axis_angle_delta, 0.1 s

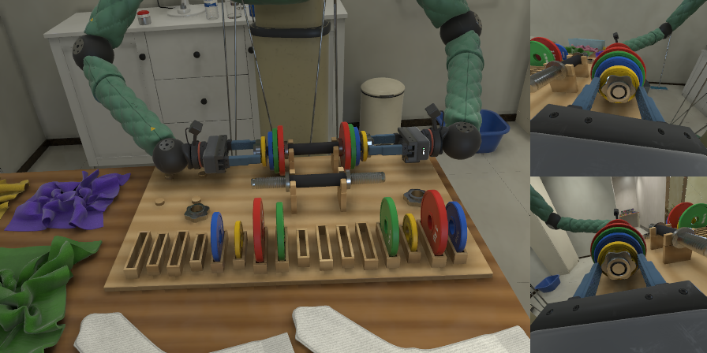R 585 102 75, -28 96 0, 96 28 2, 64. L 508 365 76, 27 -96 0, -95 -27 -16, 64. Camera 1484 443 613, -79 -29 -54, -30 95 -7

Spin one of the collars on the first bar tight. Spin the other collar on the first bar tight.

right position: 0.0 0.0 0.0; rotation: 0.29 -0.96 0.00 28.7
left position: 0.0 0.0 0.0; rotation: -0.28 0.96 0.00 28.7
